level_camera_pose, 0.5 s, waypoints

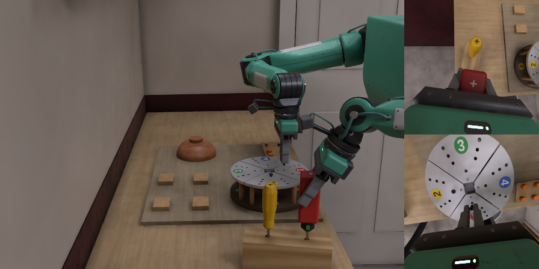R 221 508 1271, -1 100 0, 0 0 100, 10. L 208 459 934, -49 87 9, 19 0 98, 42. Base. Camera 635, -1 32 95, 100 2 0
R555627568499600500500500600010 L552615484451587509519500598042 B500500500

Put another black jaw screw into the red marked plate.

R556629568498600493500507600000 L552615484451587509519500598032
